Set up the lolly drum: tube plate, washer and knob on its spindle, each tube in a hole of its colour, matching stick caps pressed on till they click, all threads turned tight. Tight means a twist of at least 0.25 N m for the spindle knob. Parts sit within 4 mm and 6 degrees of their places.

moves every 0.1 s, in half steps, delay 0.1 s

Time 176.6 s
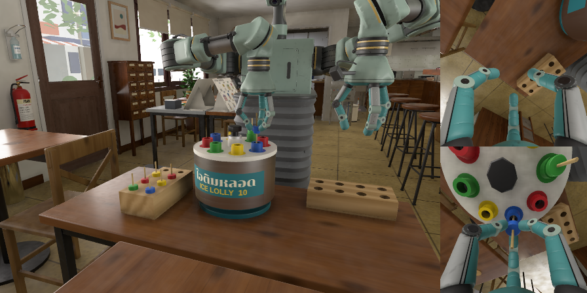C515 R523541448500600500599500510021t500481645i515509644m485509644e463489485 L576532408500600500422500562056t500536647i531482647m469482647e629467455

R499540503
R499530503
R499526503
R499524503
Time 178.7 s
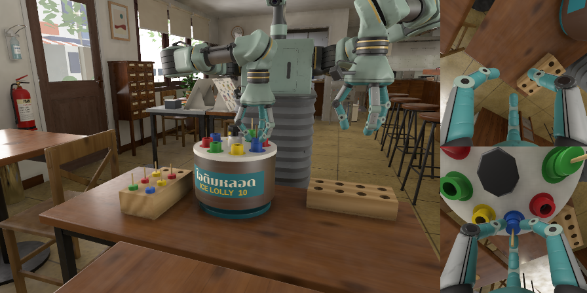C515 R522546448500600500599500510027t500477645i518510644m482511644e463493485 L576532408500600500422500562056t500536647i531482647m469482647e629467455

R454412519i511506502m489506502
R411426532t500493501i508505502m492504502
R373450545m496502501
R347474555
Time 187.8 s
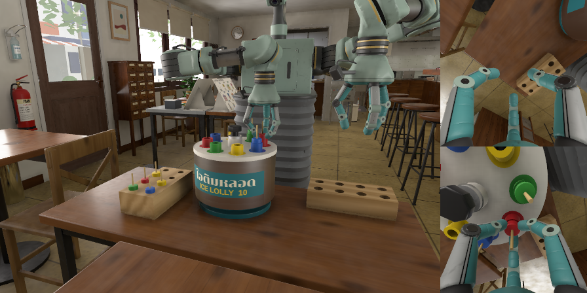C515 R529548464500600499598500517020t500479645i515508644m485509644e463496485 L577531408500600500422500562056t500536647i531482647m469482647e629467455

R496496502
R496494502
hold
Ri483490491
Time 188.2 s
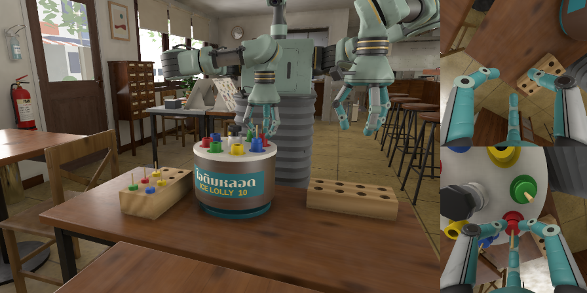C515 R529548463500600500598500517021t500480645i515509644m486509644e463496485 L576532408500600500422500562056t500536647i531482647m469482647e629467455

hold
hold
hold
R499496503t500507498i491495496m508495496
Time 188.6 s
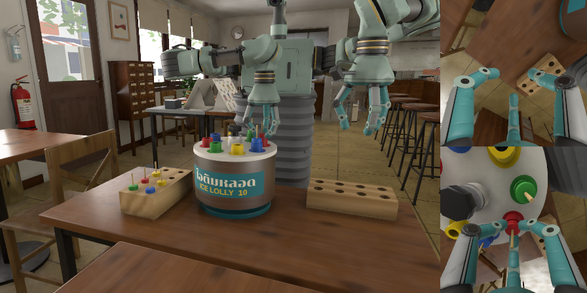C515 R529548464500600500598500517021t500480645i515509645m485509645e463496485 L577532408500600500422500562056t500536647i531482647m469482647e629467455

R499494503t500501500i499500500m501500500
R499492503t500499500i501501500m499501500
R499488503t500497500i502501500m498501500
R499470503t500496499i503501499m497501499
R497446503t500491500i509505500m491505500
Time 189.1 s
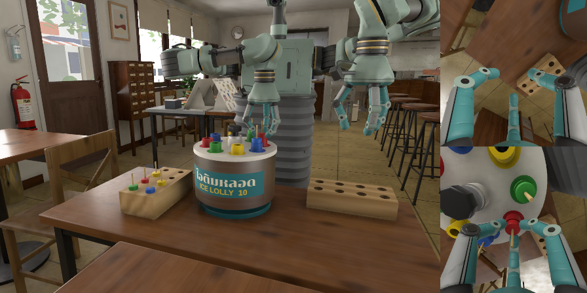C515 R529547464500600500599500517026t500477646i517510645m483511645e463495485 L576532408500600500422500562056t500536647i531482647m469482647e629467455

R485420505t500488501i513507501m487507501
R465404510i512507501m488506501
R425412514i508504501m492504501e441444536
R388430520e409460557
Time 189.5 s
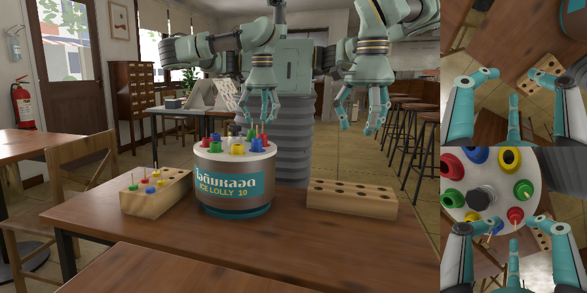C515 R526534464500600500598500517051t500465646i529517646m471517646e461488486 L577532408500600500422500562056t500536647i531482647m469482647e629467455

R357456524
R342476526t500499500
R337490528i501501500
R337496528
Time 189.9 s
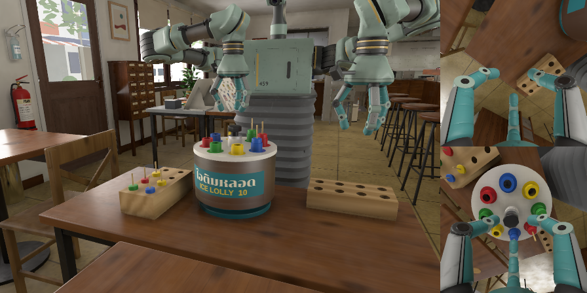C515 R503527467500600500599500517055t500464646i531518646m469518646e444482497 L576532408500600500422500562056t500536647i531482647m469482647e629466455

R337502528
R337508528
R341522527
R344538525
